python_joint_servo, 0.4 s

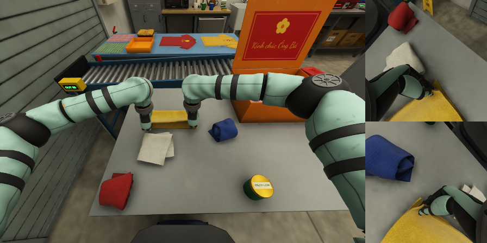R joints 106 35 -91 80 127 -89 -84, 578 -49 40, 58 -5 -82, -81 7 -58, 0, tips 13 36 105, 19 45 106, 4 42 105. L joints 83 50 -63 94 119 -112 -75, 563 157 40, 57 8 -82, 81 10 58, 0, tips 10 -33 105, 18 -37 104, 3 -41 107. Torso joints 151. Base. Head 0 36. Camera 212 1 476, 64 0 -77, 0 -100 0
right.servo_j([1.849, 0.616, -1.595, 1.388, 2.213, -1.557, -1.471])
right.gripper.move(0.000)
right.move_thumb(0.013, 0.036, 0.105)
right.move_index(0.019, 0.045, 0.106)
right.move_middle(0.004, 0.042, 0.105)
left.servo_j([1.452, 0.871, -1.108, 1.645, 2.085, -1.956, -1.318])
left.gripper.move(0.000)
left.move_thumb(0.010, -0.033, 0.105)
left.move_index(0.018, -0.037, 0.104)
left.move_middle(0.003, -0.041, 0.107)
torso.move(0.151)
base.move(0.000, 0.000, 0.000)
head.move(0.001, 0.621)

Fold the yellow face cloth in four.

right.servo_j([1.845, 0.617, -1.596, 1.393, 2.216, -1.559, -1.469])
right.move_thumb(0.020, 0.080, 0.077)
right.move_index(0.014, 0.015, 0.088)
right.move_middle(0.005, 0.028, 0.097)
left.servo_j([1.448, 0.872, -1.108, 1.644, 2.089, -1.955, -1.321])
left.move_thumb(0.019, -0.073, 0.079)
left.move_index(0.014, -0.014, 0.088)
left.move_middle(0.005, -0.024, 0.096)
